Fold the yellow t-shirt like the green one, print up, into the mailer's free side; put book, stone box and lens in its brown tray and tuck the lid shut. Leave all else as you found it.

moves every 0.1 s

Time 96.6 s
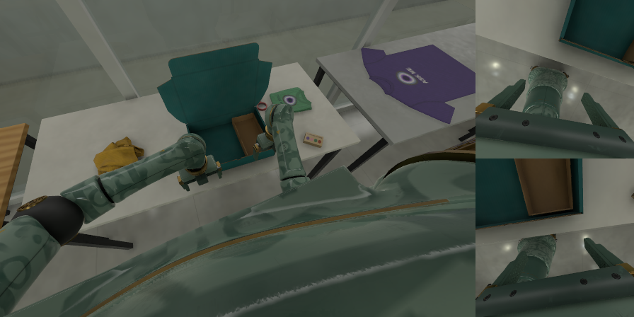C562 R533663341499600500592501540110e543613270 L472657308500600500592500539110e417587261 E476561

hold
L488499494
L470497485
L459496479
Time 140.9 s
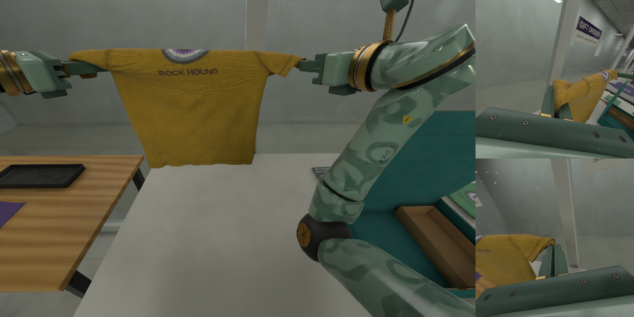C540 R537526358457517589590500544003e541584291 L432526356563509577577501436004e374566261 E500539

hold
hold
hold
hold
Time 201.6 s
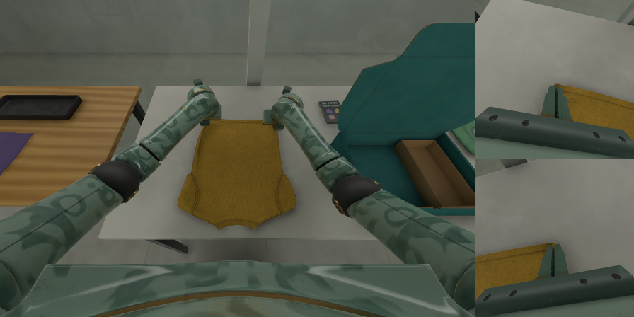C558 R538641380500583556600500500003e565595282 L473632378486582556599512507002e437589288 E500557

L513497497499497504500
L513500496500498504500
L513500496500498504500
L512500496500497504500
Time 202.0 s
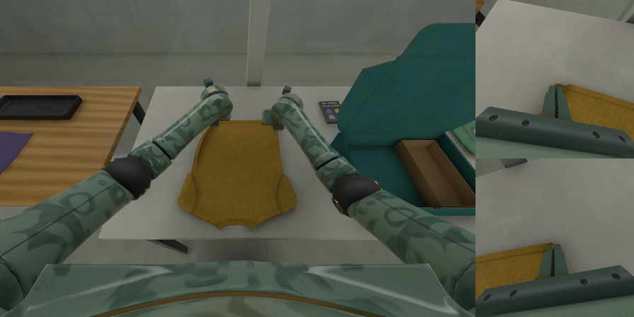C558 R538641380500583556600500500003e565595282 L478632377479581555598518511002e444588289 E500557

L513500497500497503500
L512503497500498503500
L511506497500498503500
L510507497500498502500
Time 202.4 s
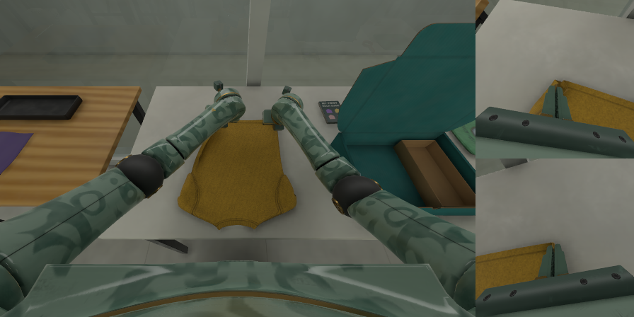C558 R538641380500583556600500500003e565595282 L484633376473580554596522515002e452586290 E500557

L510507497500499502500
L510507497500499503500
L511507498500498503500
L512509498500498503500
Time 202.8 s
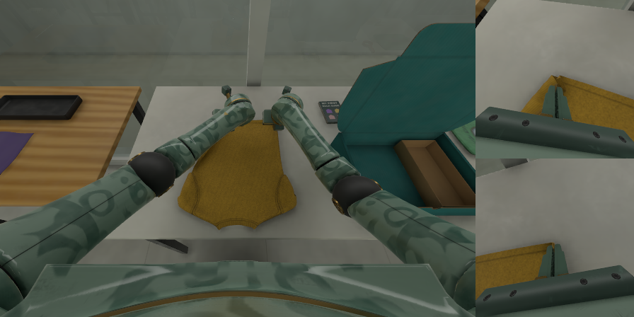C558 R538641380500583556600500500003e565595282 L488636375469579553595526517002e459584290 E500557

L511511497500498503500
L506506498
hold
hold
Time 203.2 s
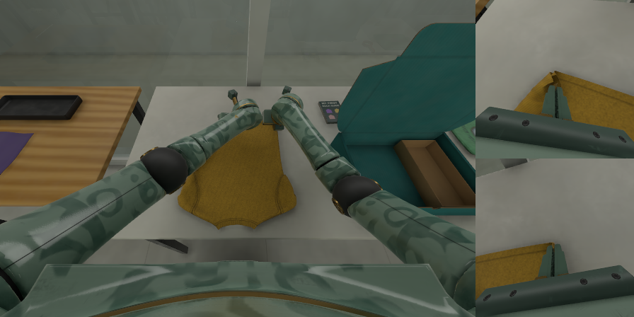C558 R538641380500583556600500500003e565595282 L491639374466578553594529519002e465581290 E500557

hold
L500500499
hold
hold
L500500500500500500510
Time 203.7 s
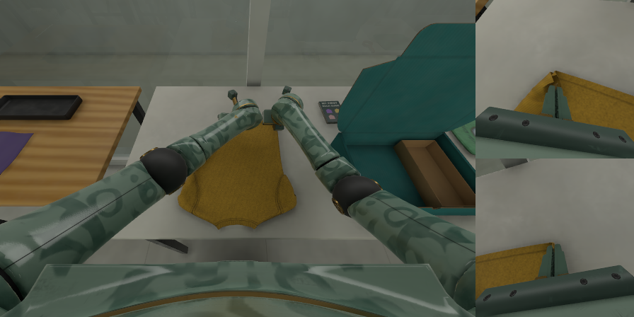C558 R538641380500583556600500500003e565595282 L491640374466578553594528519002e465581290 E500557

L500501500500500500514
hold
L500501499500500500508
hold
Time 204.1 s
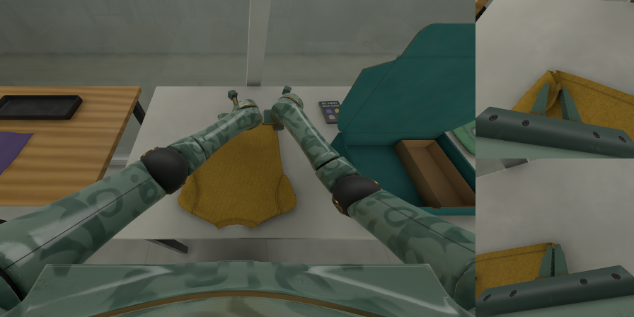C558 R538641380500583556600500500003e565595282 L491640374466578553594528519024e465581290 E500557

hold
L503499499
L505495499
L507492500
L507490500
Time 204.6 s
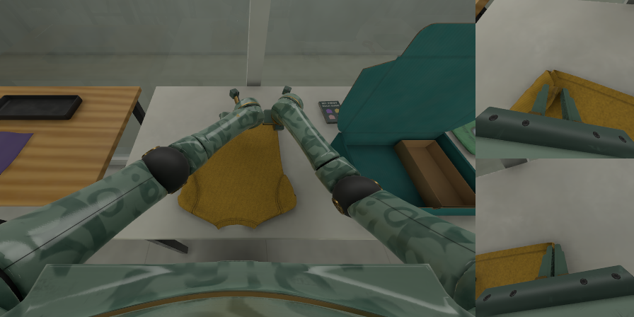C558 R538641380500583556600500500003e565595282 L492638374466578553594529519024e466580290 E500557

L504486499498502496500
L500481499496504492500
L498479500496506490500
L496480498496506490503e475509502
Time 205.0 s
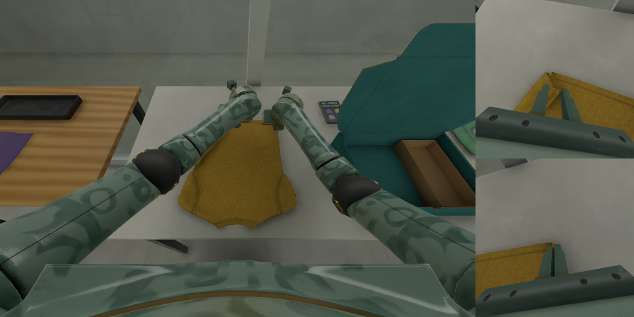C558 R538641380500583556600500500003e565595282 L494631374477583550597520512024e460583290 E500557

L482486489495503493500e470515496
L467492480494502496506e466523488
L460494476494501497500e466524484
L459495475494501498503e469520483
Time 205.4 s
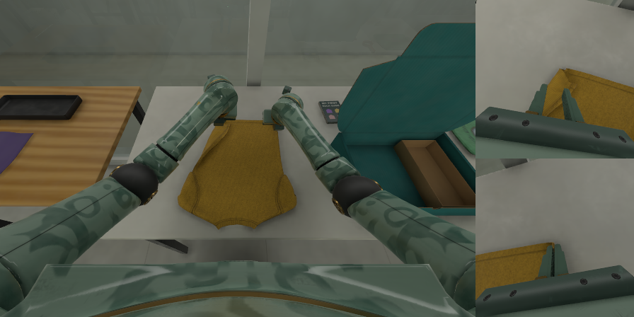C558 R538641380500583556600500500003e565595282 L484626368486588545599512507030e445591286 E500557

L460495476494501498500e472517483
L461494476494501497503e475515483
L460495475494500497500e477513482
L460495475493500498503e479511483
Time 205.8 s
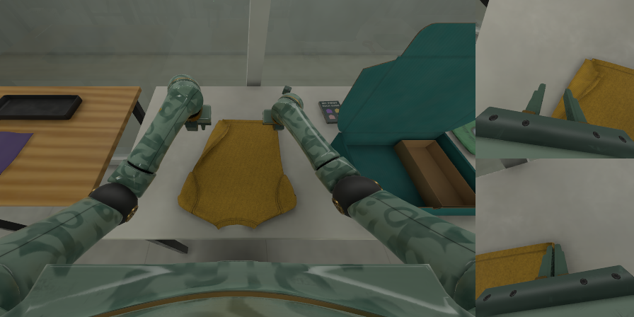C558 R538641380500583556600500500003e565595282 L464623356492592537600508504036e433599278 E500557

L460495475493501498500
L460495475493501497503
L460495475493501497500
L460495475494500498503e479503485
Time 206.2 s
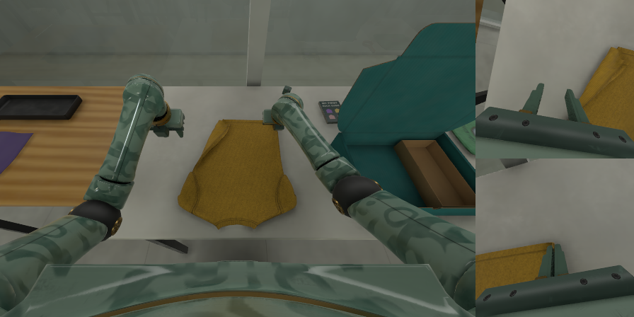C558 R538641380500583556600500500003e565595282 L447620346497596528600503501042e424602271 E500557

L461494476494500498500e463495487
L463494477494501497500e449486490
L477497485495501498500e464488494
L492500495e487494499
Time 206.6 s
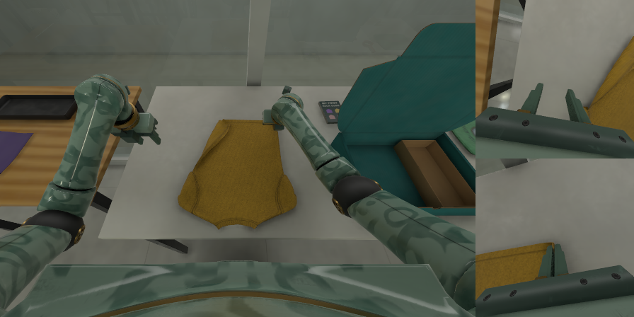C558 R538641380500583556600500500003e566595282 L432618337500598522600500499045e409599266 E500557

hold
hold
L500500499
hold
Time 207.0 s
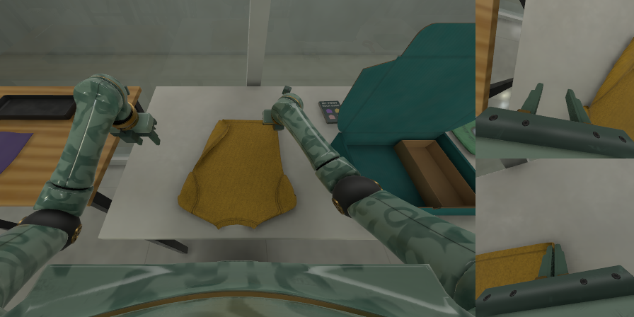C558 R538641380500583556600500500003e565595282 L432619337500598521600500500045e407598266 E500557

hold
hold
hold
R498496499500501499500
R496492498501502498500
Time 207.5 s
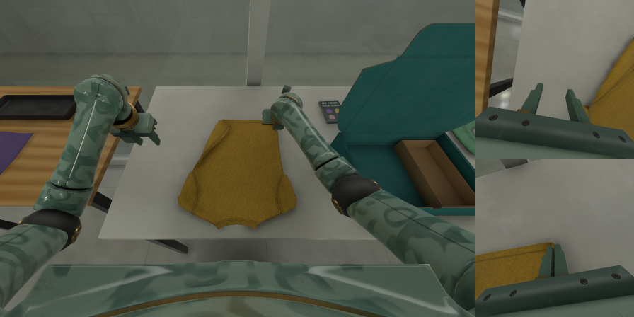C558 R537640380501583556600499499003e565595282 L432619337500598521600500500045e407598266 E500557

R495490498501502497500
R495491498500502497500
R492489497500503496500
R489488496500503495500
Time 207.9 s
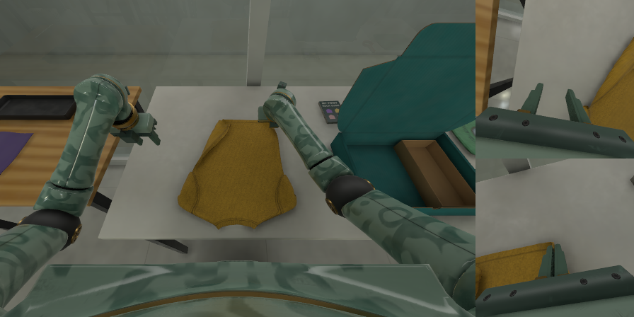C558 R534636379507583556600495496003e561595282 L432619337500598521600500500045e407598266 E500557

R487487496500504495500
R487488496500504495500
R488493496500503496500
R488497496500502496500
